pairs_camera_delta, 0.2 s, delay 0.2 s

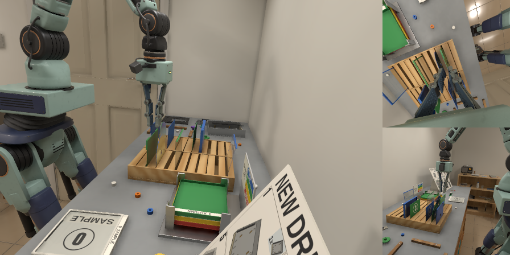R -118 -24 729, -6 94 33, -97 -14 20, 14. Base. Camera 1178, 7 -95 -29

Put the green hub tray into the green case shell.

position x=-2 y=+2 z=+3 rotation rx=-1.9 ry=-6.8 rz=-1.6 | base forward=+0 left=+0 turn_left=+0.0
